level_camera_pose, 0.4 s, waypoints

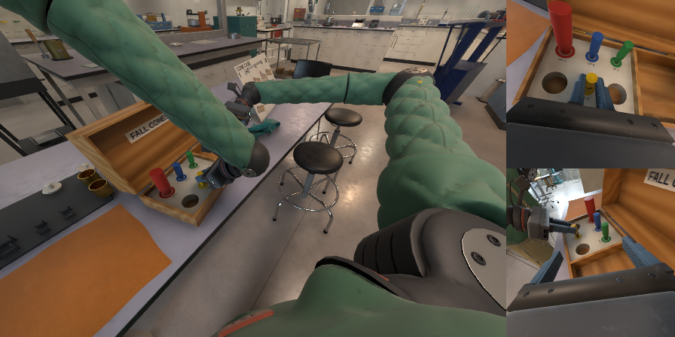R -116 322 552, -54 36 -76, -81 0 58, 110. L -160 382 373, -75 59 30, 38 0 93, 19. Base. Head -29 43. Camera 464, 0 68 73, 100 0 0
R471581388446536424419500558110 L460595343425559530538500593019 B500500500 E500500

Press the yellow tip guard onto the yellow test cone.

R471580388446536424419500558110 L460598343425558530538500593000
